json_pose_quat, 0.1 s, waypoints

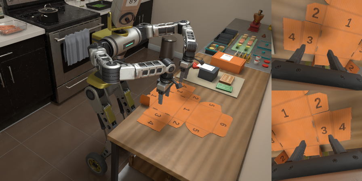R 447 -128 966, -1 11 -99, 1 -99 -11, 69. L 443 140 966, 0 -10 -99, 1 -99 10, 66. Base. Camera 844 -1085 1684, -43 71 -56, 83 56 7
{"right": {"position": [0.447, -0.128, 0.966], "rotation": [0.053, -0.999, -0.005, 0.003], "gripper": 0.069}, "left": {"position": [0.443, 0.140, 0.966], "rotation": [0.052, 0.999, 0.007, -0.001], "gripper": 0.066}, "base": [0.000, 0.000, 0.000]}

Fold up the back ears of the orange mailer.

{"right": {"position": [0.524, -0.154, 0.937], "rotation": [0.025, -1.000, -0.005, 0.003]}, "left": {"position": [0.520, 0.167, 0.937], "rotation": [0.026, 1.000, 0.007, -0.001], "gripper": 0.070}}
